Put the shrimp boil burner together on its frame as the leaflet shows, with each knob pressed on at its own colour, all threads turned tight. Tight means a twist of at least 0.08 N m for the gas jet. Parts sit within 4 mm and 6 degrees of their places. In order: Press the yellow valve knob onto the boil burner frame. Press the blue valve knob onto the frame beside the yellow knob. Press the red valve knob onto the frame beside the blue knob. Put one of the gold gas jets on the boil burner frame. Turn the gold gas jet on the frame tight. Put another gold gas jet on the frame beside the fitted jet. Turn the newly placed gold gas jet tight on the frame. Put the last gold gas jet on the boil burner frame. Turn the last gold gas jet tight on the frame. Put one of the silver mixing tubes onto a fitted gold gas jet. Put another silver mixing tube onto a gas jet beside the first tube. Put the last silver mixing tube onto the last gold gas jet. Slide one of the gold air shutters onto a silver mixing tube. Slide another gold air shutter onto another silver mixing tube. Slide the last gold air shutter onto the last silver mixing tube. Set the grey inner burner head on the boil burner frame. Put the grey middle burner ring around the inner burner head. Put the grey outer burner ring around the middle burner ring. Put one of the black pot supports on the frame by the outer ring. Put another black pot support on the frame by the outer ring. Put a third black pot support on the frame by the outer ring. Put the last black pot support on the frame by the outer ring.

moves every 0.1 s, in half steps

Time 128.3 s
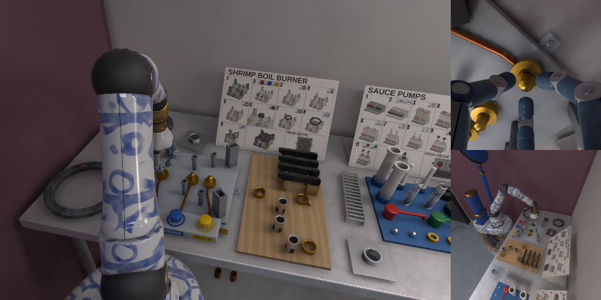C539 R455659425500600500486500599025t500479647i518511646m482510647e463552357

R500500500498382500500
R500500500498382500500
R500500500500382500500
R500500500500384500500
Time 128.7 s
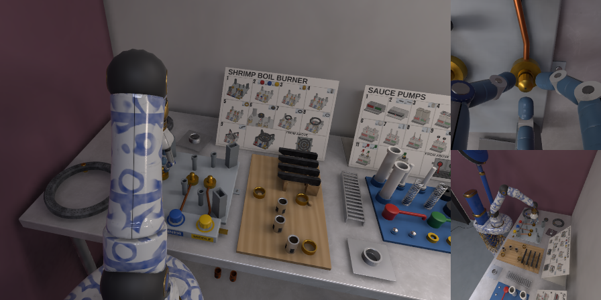C539 R455659425500600500415500553025t500479647i518511646m482510647e468553358

R500500500500382500500
R500500500500382500500
R500500500500384500500
R500500500500382498500
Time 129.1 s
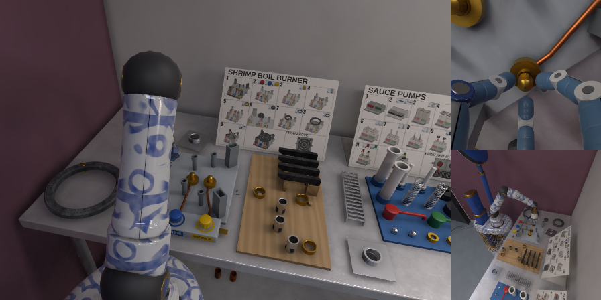C539 R455660425500600500405500470025t500479647i518511646m482510647e473553358

R500500500500382498500
R500500498498382500500
R502504500498382500500
R500508500500382500500e523508508
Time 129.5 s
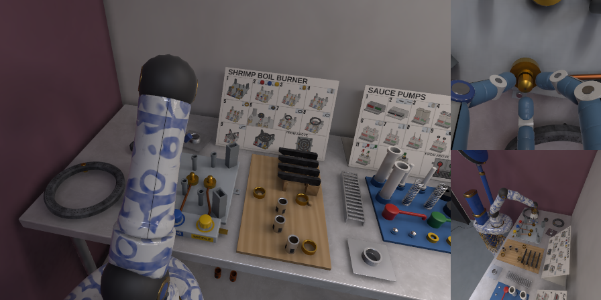C539 R456660425500600500463500407025t500479647i518511646m482510647e479555360

R500510500500384500500e523508508
R500512500500392500500e531514511
R500508500500430500500e527512507
hold
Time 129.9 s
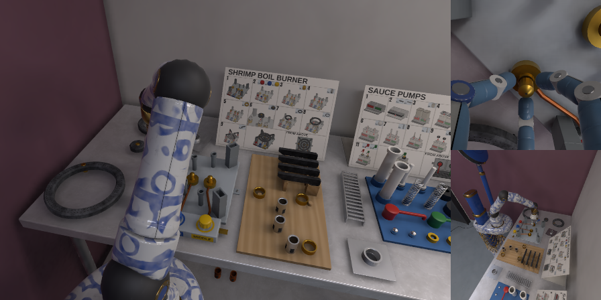C539 R455662425501600500523500403025t500479647i518511646m482510647e485557362

R500500498
hold
hold
hold
Rt500505500i496498500m504497500
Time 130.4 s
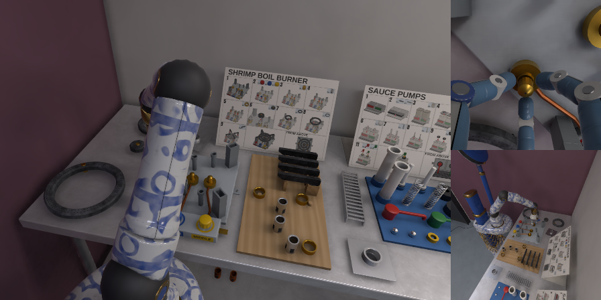C539 R455662425500600500524500403025t500479647i518511646m482510647e485557361

hold
Rt500505500i496497500m505497500
Rt500505500i496497500m505498500
Rt500501499i498499499m502499499
Rt500505497i494496496m507496496
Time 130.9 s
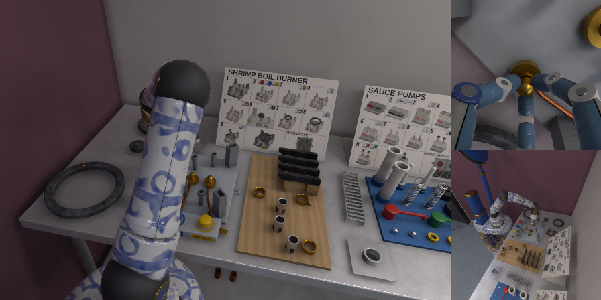C539 R455662425500600500524500403015t500485647i514508647m487507647e485557361

Rt500510495i488493493m512493492
Rt500512494i485492491m515491491
R500498500500518500500i486492492
R500498500500550500500
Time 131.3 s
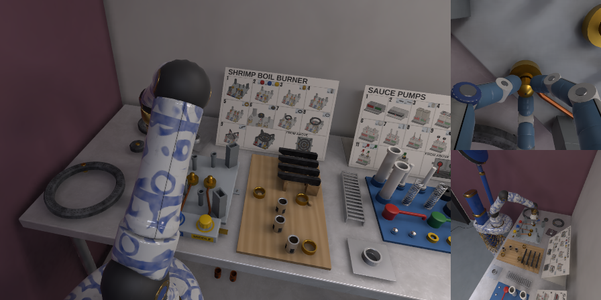C539 R455662425500600500519500402012t500486646i512507645m489507646e485557362

R500498500500582500500
R500498500500604500500
R500498500502614500500
R500498500502618500500
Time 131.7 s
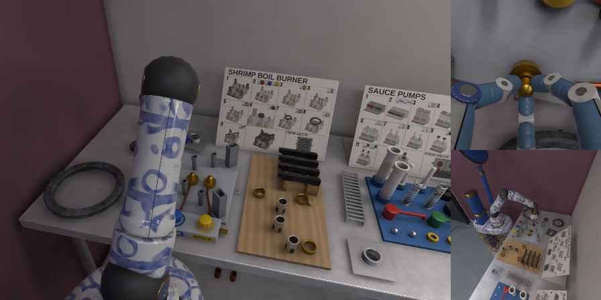C539 R455662425500600500451500413011t500486646i512507645m489507646e479556361

R500498500500620500500
R502498500500618500500
R502498498500618500500
R500498498500620500500
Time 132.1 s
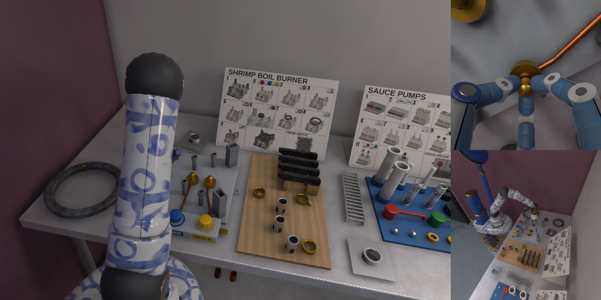C539 R455662425500600500402500483011t500486646i512507645m489507646e473554360

R500498498500618500500
R500498498500618500500
R500498498500618500500m513490491
R500498498500618500500
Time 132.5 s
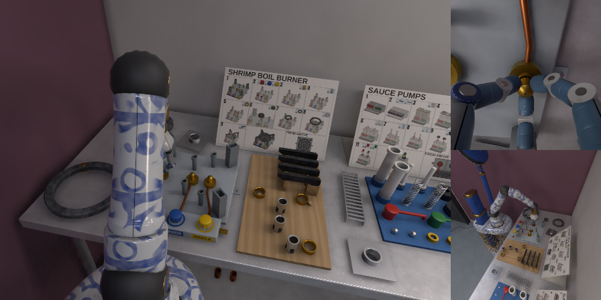C539 R455662425500600500424500565011t500486646i512507645m489507646e468554359

R500498498502618500500
R500498498502618500500
R500498498500620500500
R500498498500618500500
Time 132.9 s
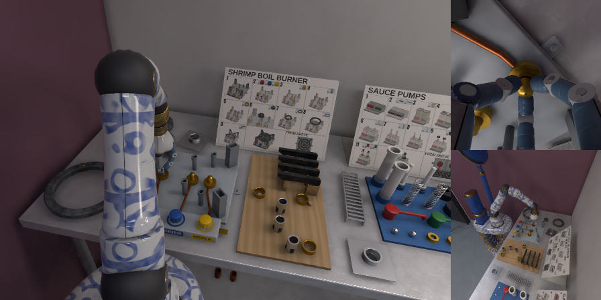C539 R456663425500600500501500600011t500486646i512507645m488507646e463553358

R500498498500618500500
R500496498500618500500
R500498498500618500500
R498498498502618500500
